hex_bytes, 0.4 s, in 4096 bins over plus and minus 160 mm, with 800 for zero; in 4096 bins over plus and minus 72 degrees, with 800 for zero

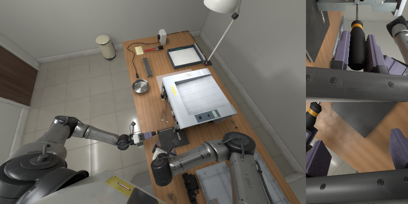R 68 631 -10, 20 88 43, 90 0 -43, 94. L -19 696 76, 97 0 26, 4 -99 -14, 24. Base. Head 24 66. Camera 826, 0 91 41, 100 0 0

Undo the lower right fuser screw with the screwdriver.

80080080080080080000C8227E18027FD7F9D48FF3800800800800800
